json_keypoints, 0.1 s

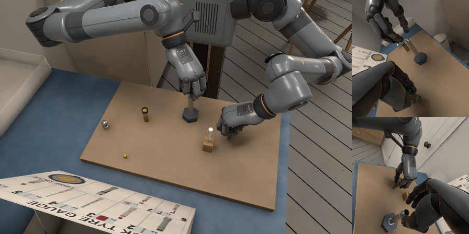R 359 61 161, 1 1 -100, 71 71 1, 27, tips 17 25 124, 25 68 125, 6 68 125, -13 40 67. L 408 194 74, 0 -2 -100, -18 98 -2, 3, tips 17 -35 123, 24 -53 125, 6 -56 125, -13 -40 64. Camera 851 171 726, -55 -18 -81, -28 96 -3
{"right": {"points": [358.1, 59.0, 281.4, 342.4, 44.0, 161.0, 375.6, 77.1, 161.7], "thumb": [16.7, 24.7, 123.6], "index": [25.4, 67.8, 124.7], "middle": [5.6, 68.4, 124.5], "ring": [-13.1, 40.5, 66.5]}, "left": {"points": [407.8, 196.2, 193.9, 406.1, 205.6, 73.7, 410.2, 183.2, 74.0], "thumb": [16.9, -34.9, 123.3], "index": [24.0, -52.8, 124.8], "middle": [5.6, -55.6, 124.5], "ring": [-13.2, -40.3, 64.1]}}

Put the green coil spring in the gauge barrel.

{"right": {"points": [358.2, 59.1, 281.8, 342.2, 43.8, 161.5, 375.9, 77.5, 162.2], "thumb": [16.9, 24.5, 123.5], "index": [25.4, 69.3, 124.7], "middle": [5.6, 70.0, 124.5], "ring": [-13.2, 40.3, 66.3]}, "left": {"points": [407.9, 196.3, 194.8, 406.4, 204.3, 74.7, 410.0, 184.7, 75.0], "thumb": [17.6, -38.5, 122.5], "index": [24.0, -49.9, 123.8], "middle": [5.6, -53.9, 123.9], "ring": [-13.2, -40.4, 62.1]}}
